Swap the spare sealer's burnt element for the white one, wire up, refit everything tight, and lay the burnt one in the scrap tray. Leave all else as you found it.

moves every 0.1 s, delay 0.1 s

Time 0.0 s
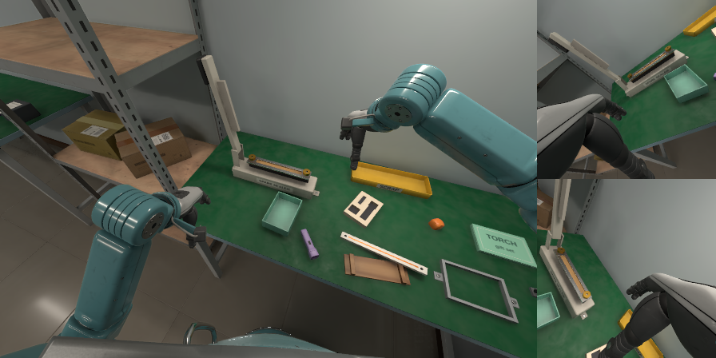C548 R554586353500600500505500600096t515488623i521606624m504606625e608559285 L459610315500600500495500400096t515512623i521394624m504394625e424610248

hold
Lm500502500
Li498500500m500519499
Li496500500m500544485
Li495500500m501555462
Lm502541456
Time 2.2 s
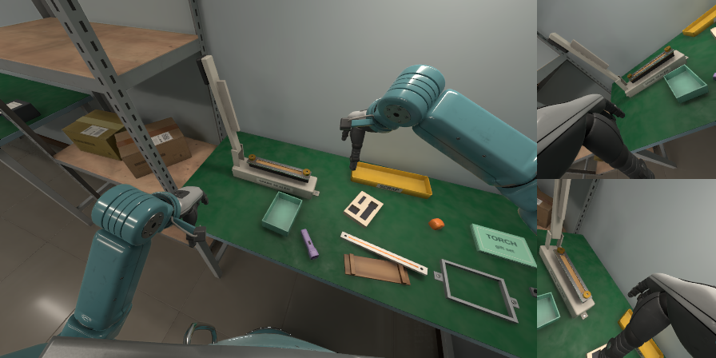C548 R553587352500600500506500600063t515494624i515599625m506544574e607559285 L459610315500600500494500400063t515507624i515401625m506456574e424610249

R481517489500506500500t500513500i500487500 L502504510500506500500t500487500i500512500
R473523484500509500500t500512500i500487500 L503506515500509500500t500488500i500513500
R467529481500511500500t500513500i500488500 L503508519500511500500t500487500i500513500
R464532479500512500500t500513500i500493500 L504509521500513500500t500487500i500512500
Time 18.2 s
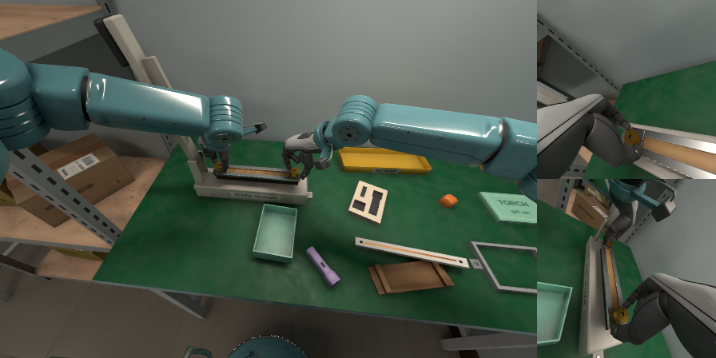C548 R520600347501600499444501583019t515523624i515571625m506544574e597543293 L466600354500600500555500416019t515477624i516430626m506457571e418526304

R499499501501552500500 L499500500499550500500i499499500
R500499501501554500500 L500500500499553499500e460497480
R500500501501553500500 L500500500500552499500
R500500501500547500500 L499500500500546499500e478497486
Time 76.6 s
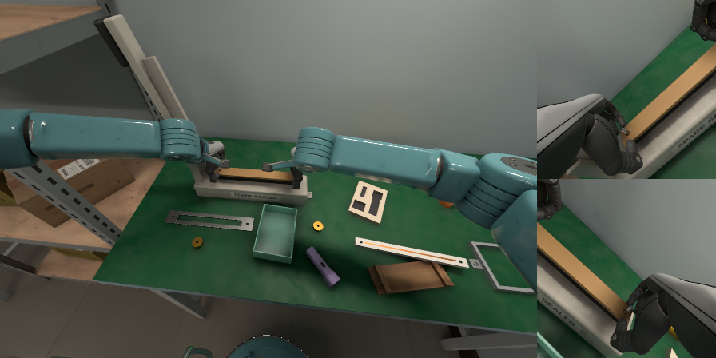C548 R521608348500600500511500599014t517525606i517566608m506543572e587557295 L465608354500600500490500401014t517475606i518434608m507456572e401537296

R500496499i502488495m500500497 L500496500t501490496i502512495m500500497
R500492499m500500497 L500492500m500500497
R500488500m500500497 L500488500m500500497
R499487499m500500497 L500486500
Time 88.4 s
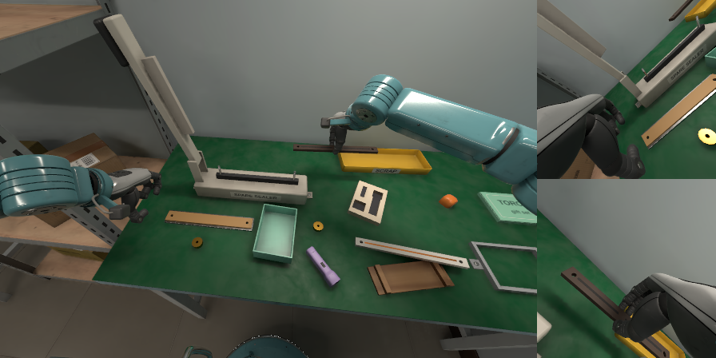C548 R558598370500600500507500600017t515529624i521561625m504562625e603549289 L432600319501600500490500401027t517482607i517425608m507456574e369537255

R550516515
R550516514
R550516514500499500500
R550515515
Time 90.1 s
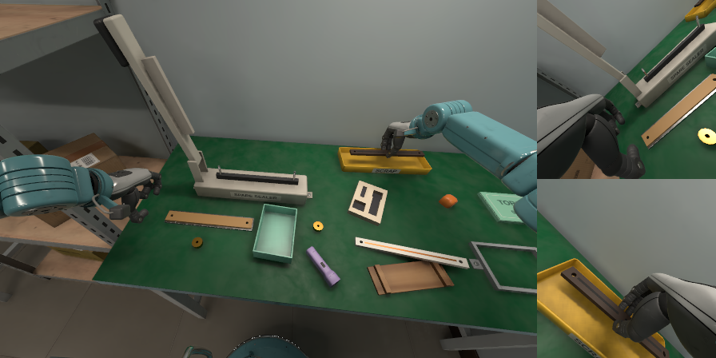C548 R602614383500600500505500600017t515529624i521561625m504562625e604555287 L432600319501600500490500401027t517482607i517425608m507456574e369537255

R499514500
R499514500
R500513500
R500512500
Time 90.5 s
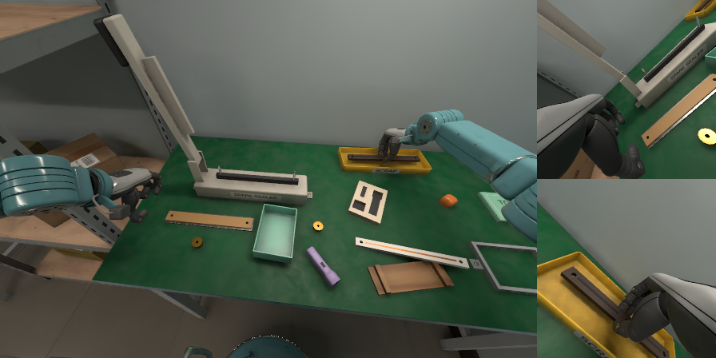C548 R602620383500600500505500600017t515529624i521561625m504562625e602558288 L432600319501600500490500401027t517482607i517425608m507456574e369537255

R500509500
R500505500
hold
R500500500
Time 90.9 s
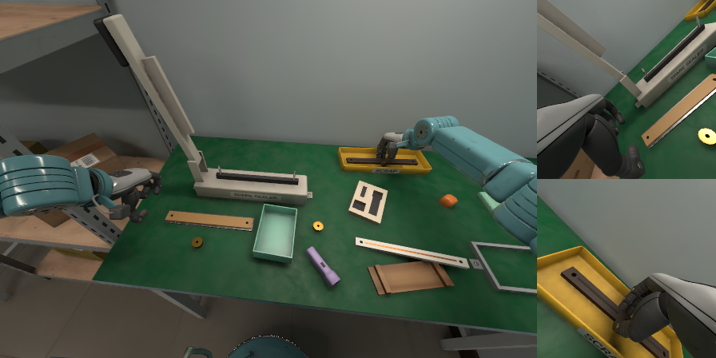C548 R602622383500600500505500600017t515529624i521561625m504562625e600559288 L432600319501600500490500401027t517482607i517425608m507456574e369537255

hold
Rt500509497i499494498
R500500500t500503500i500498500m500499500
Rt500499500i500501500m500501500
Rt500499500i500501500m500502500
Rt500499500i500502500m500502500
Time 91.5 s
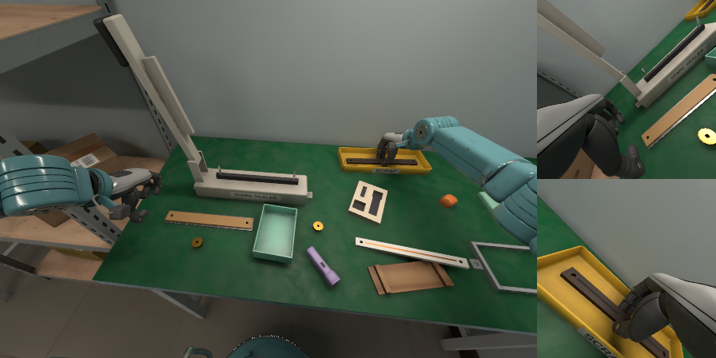C548 R602622383500600500505500600021t515527624i521563626m504564625e600559288 L432600319501600500490500401027t517482607i517425608m507456574e369537255

Rt500498500i500502500m500503500
Rt500496500i500506500m500505500
Ri500506500m500505500
Rt500498500m500505500
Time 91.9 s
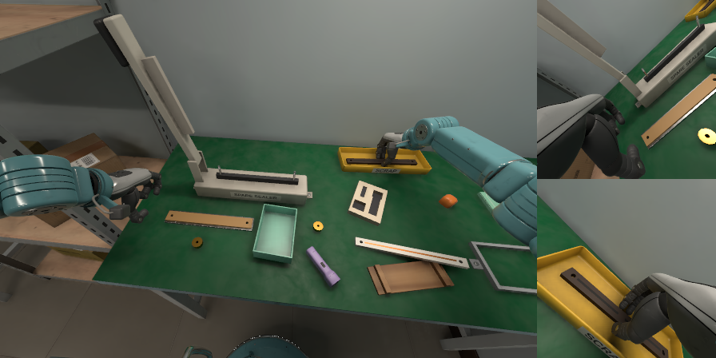C548 R602622383500600501505500600030t515524624i521569626m504568625e600559288 L432600319501600500490500401027t517482607i517425608m507456574e369537255

Rm501504500
Rm501503500
R500496500
R500492500e504493501
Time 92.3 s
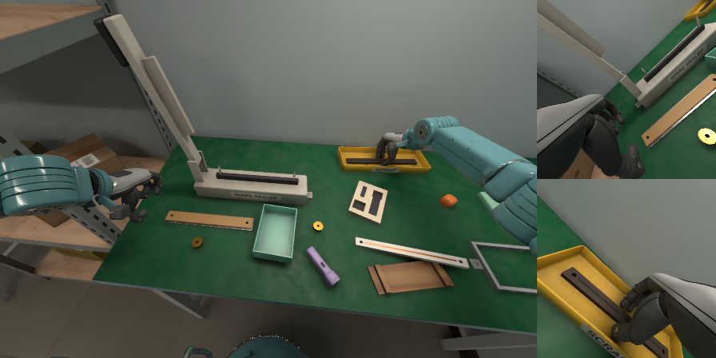C548 R602621383500600500505500600032t515523624i521570626m505571625e601559288 L432600319501600500490500401027t517482607i517425608m507456574e369537255

R500484500m500499500
R500477500
R500474500
R500474500
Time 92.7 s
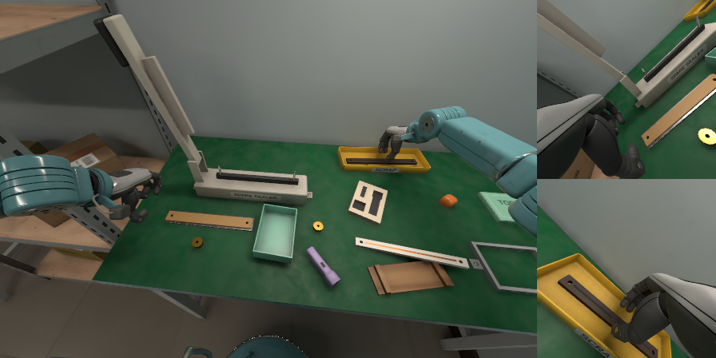C548 R602613383500600501505499600031t515523624i521570626m505570625e604555287 L432600319501600500490500401027t517482607i517425608m507456574e369537255

R500481500
R500488500
R500495500499500500500
hold
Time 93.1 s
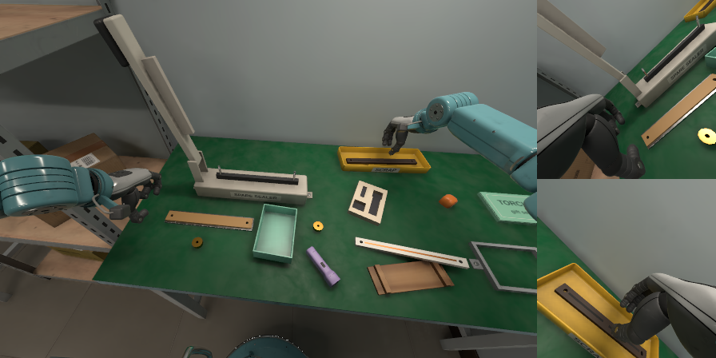C548 R602607383500600500505500600031t515523624i521570626m505570625e605552287 L432600319501600500490500401027t517482607i517425608m507456574e369537255

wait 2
Rt501499500i500502500m499499500
Rt500492502i498511502m500492496
Rt500479502i497523502m501476477
Rt500470499i495530498m502476462
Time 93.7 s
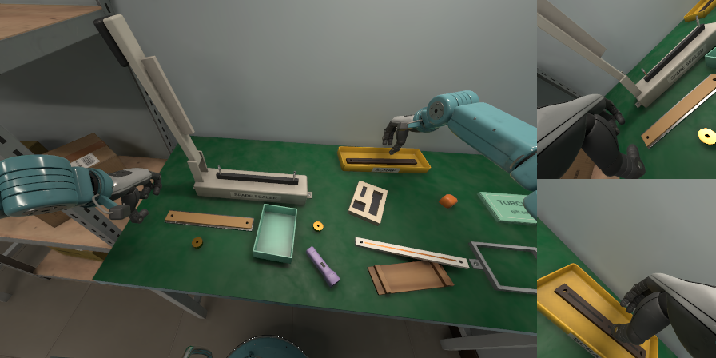C548 R602607383500600500505500600041t515515626i520582628m504559618e605552287 L432600319501600500490500401027t517482607i517425608m507456574e369537255

Rt501473497i496524496m502485461
Rm501497475
Rm500499490
Rm500499494
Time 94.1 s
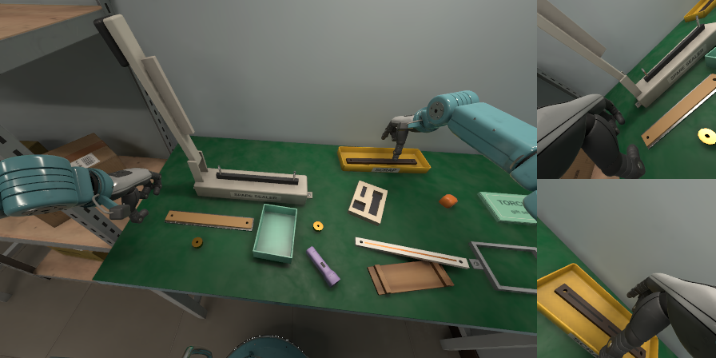C548 R602607383500600500505500600070t516489623i516604624m506544578e605552287 L432600319501600500490500401027t517482607i517425608m507456574e369537255

hold
R499500498t499505501i499493501m500500497
R499499493t499510501i499488501
R498500483500501499500t500513501i500488500
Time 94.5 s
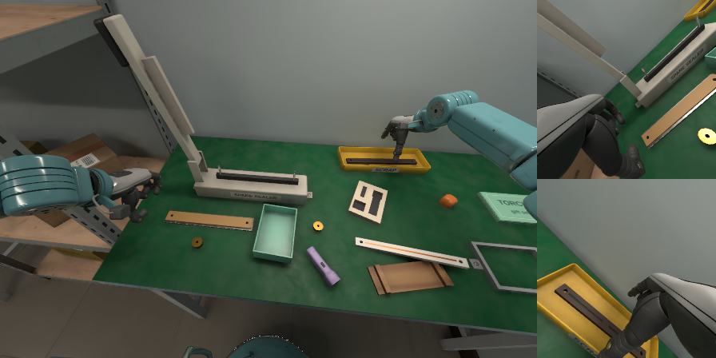C548 R602607382500600500505500600065t515491624i515599626m506544575e607552286 L432600319501600500490500401027t517482607i517425608m507456574e369537255

R495500472500503499500t500511499
R493500460500503499500t500511493i500493490e534495468
R491499451500503499500t500512486i500489483
R490499447499504499500t501511484i501489484
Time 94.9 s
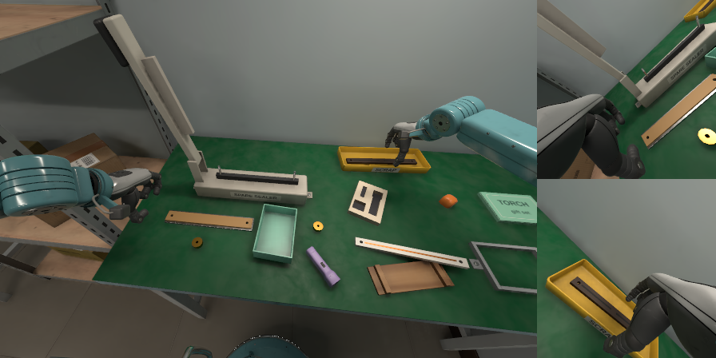C548 R599607366502600501509499600038t515509618i515582617m506544575e620551273 L432600319501600500490500401027t517482607i517425608m507456574e369537255

R490499445499504499500t501509488i501491491
R490499445499504499500i500497497
R490499445499504499500i500497499
R490499445499504499500
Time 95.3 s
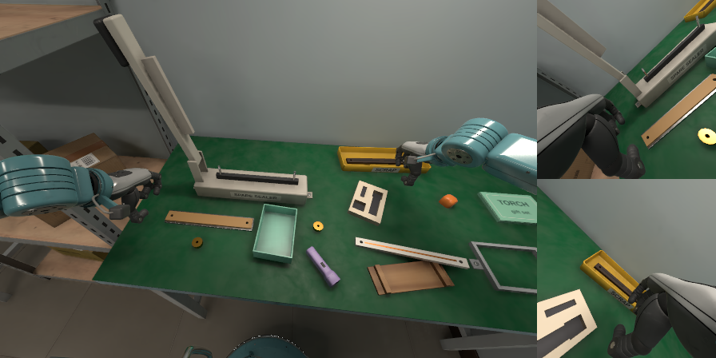C548 R595607343504600500515499599026t516518606i516575608m506544575e630549258 L432600319501600500490500401027t517482607i517425608m507456574e369537255

R490499445499504498500t500503499i501497499m500500499
R490502447498504498500t500501500i500499500
R491506450498504499500t500501500i500499500
R492511455499503499500t500503500i500496500m500500498
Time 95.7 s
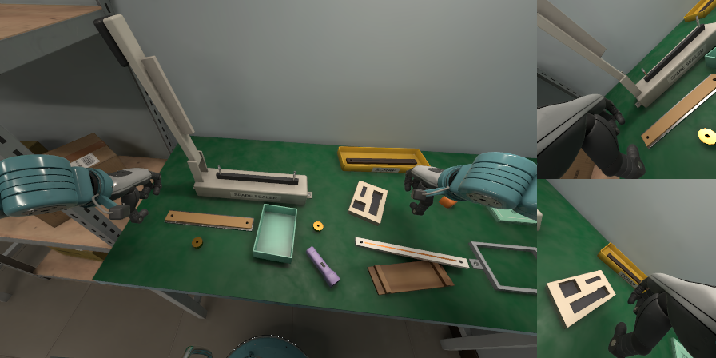C548 R591607320507600499521500598023t516520606i517573607m506544574e634547245 L432600319501600500490500401027t517482607i517425608m507456574e369537255

R493516460499503499500t500499500i500499500m500500501
R494519466499503499500t500501500i500501500m500500501
R494520470499503499500
R496517476499502499500
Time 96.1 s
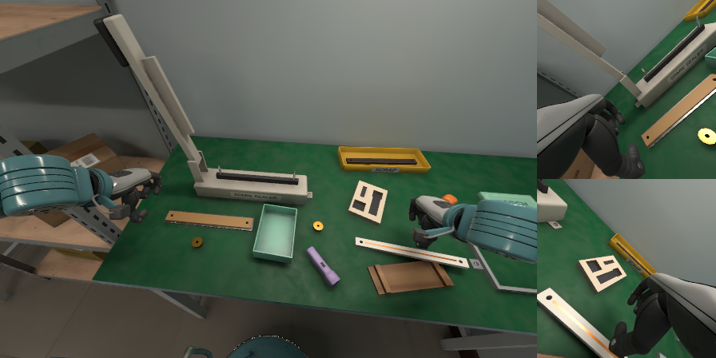C548 R588615305508600498526500597022t516521606i517572607m506544574e636548239 L432600319501600500490500401027t517482607i517425608m507456574e369537255

R497512483
R498507491t500499500
hold
R500501499500501500500
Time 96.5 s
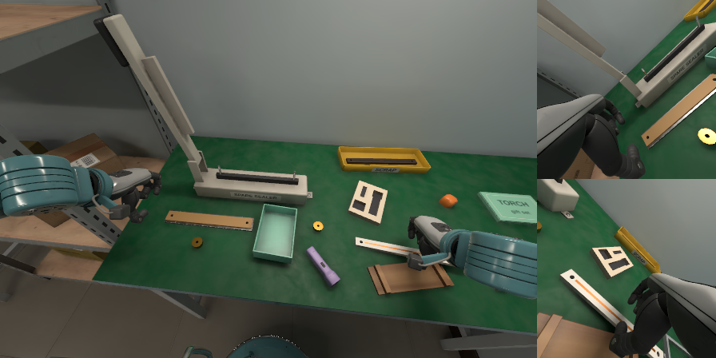C548 R587618300509600498526500596022t516521606i517573607m506544574e636548238 L432600319501600500490500401027t517482607i517425608m507456574e369537255

hold
hold
hold
R500501501
R500503501
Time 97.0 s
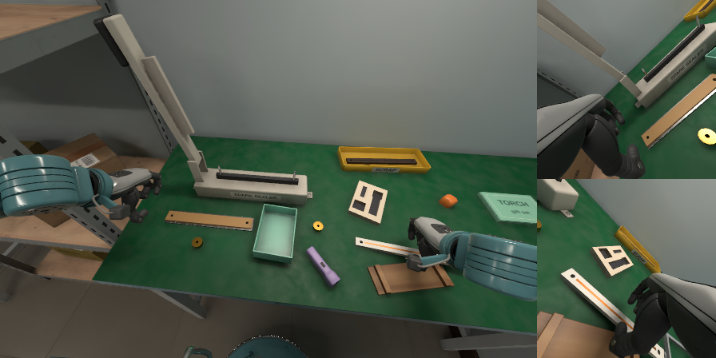C548 R588618300509600498527500596022t516521606i517573607m506544574e636549238 L432600319501600500490500401027t517482607i517425608m507456574e369537255

R501506500499500499500
R501506500e499500505
R501506501
R500505501
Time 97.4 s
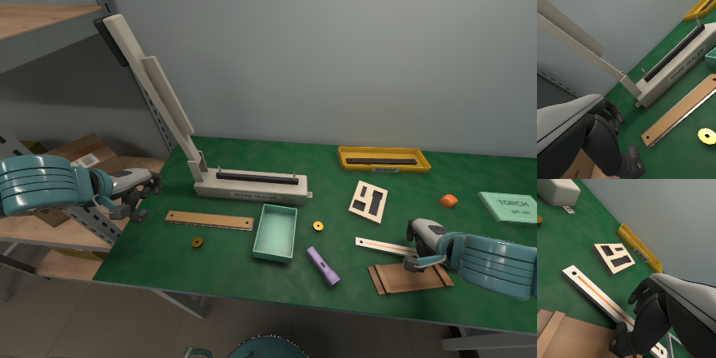C548 R588621300510599497527500596022t516521606i517573607m506544574e635549240 L432600319501600500490500401027t517482607i517425608m507456574e369536255

R500506499500501500500
R500506499
R500506500
R500506501
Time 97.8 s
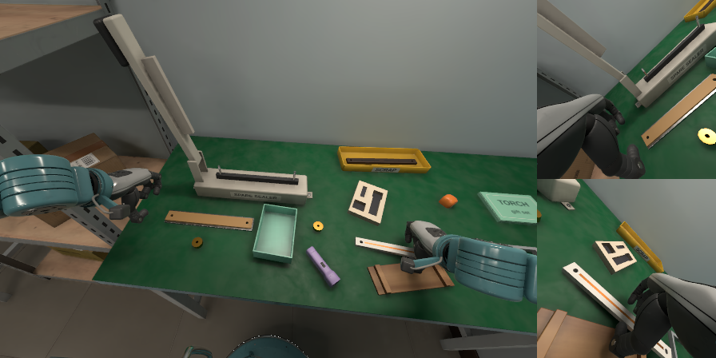C548 R588623300510599497528500596022t516521606i517573607m506544574e635550240 L432600319501600500490500401027t517482607i517425608m507456574e369536255

R500506500
R500506500
R500505500
R500503500
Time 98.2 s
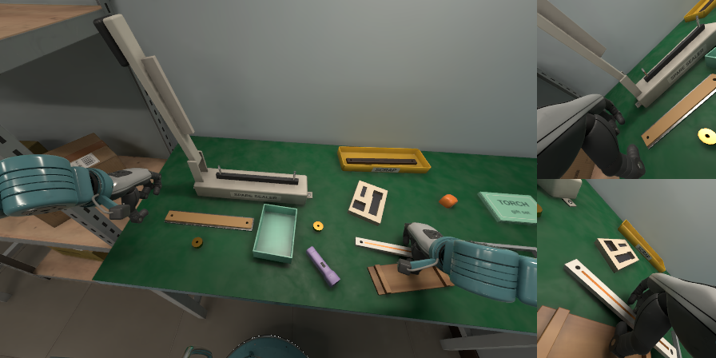C548 R588626300510599497528500596022t516521606i517573607m506544574e635551241 L432600319501600500490500401027t517482607i517425608m507456574e369536255

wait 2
R500500500t501503500i500498500
Rt501508500i501492500
Rt501509501i501494501
Rt500502500i500498500m500500499
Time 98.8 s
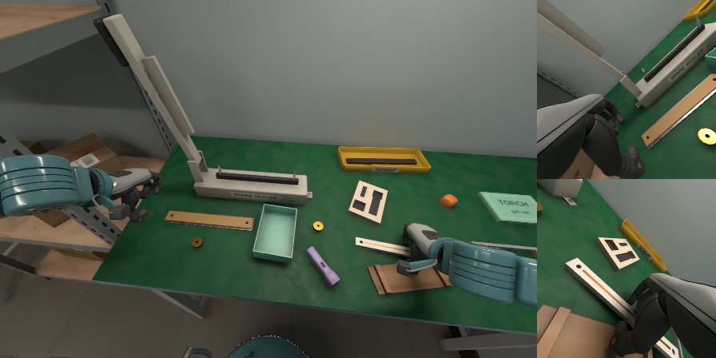C548 R588626300510599497528500596014t517527606i517567607m506544574e635551241 L432600319501600500490500401027t517482607i517425608m507456574e369536255

Rt500497500i500499500m500499500
Rt500501500i500495500m500500501
Rt500502500m500500501
Rt501504500
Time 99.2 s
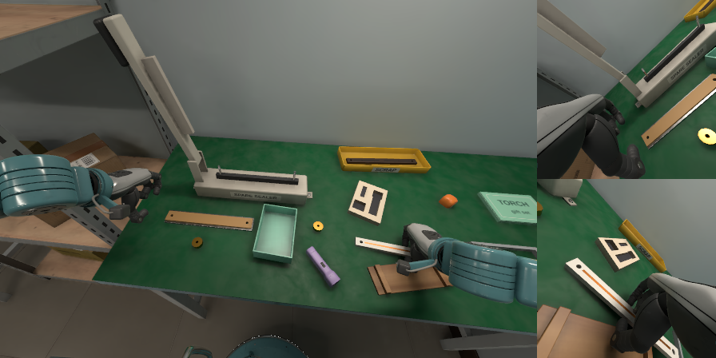C548 R588626300510599497528500596011t517528607i518564608m506543574e635551241 L432600319501600500490500401027t517482607i517425608m507456574e369536255

Rt500504500i500498500
Rt500501499i500497499m500500499
Rt500505497i501494497m500500497
Rt501508496i502490495
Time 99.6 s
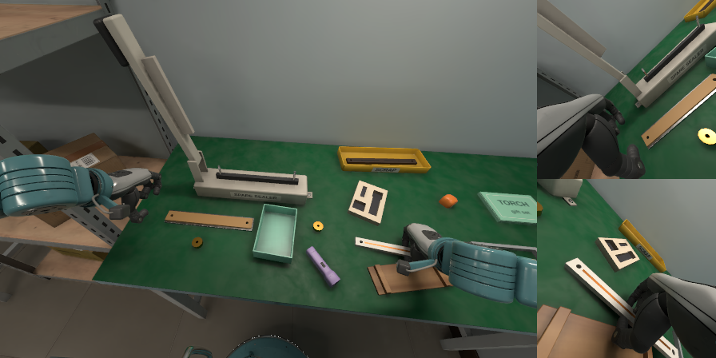C548 R588626300510599497528500596009t517529607i518563608m506543574e635551241 L432600319501600500490500401027t517482607i517425608m507456574e369536255

R500499500m500500497
R500495500t501509497i502490496m500500497
R500489501m500500497
R501482506m500500497
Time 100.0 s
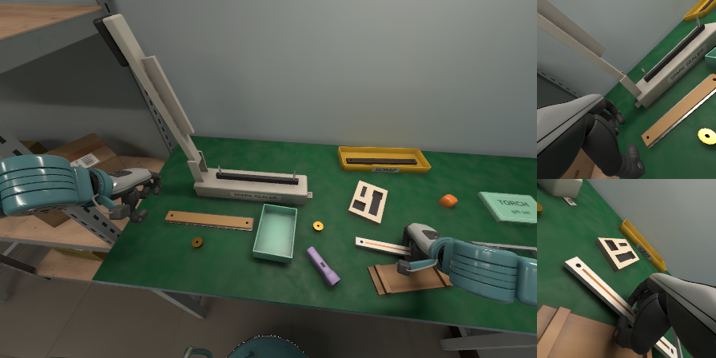C548 R588624300510599497528500596007t517530606i518562608m506543569e635550241 L432600319501600500490500401027t517482607i517425608m507456574e369536255

R499476512m500500497
R490472520500499500500t501507497i501491496m500500497
R477471524500498501500t501506497i501492496m500500497
R465475524500498501500m500500497
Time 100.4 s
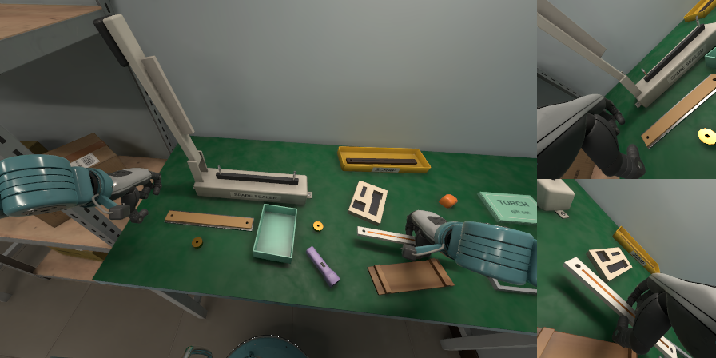C548 R585614306509600497527500596007t518531607i518562608m506543566e634550246 L432600319500600500490500401027t517482607i517425608m507456574e369537255

R456480521501498501500t500505498i501493497m500501498e480511548
R452483520501497501500t500504498m500501498e474510551
R451483520500497502500m500501499e471508549
R451483520500497502500i501494497e467506547
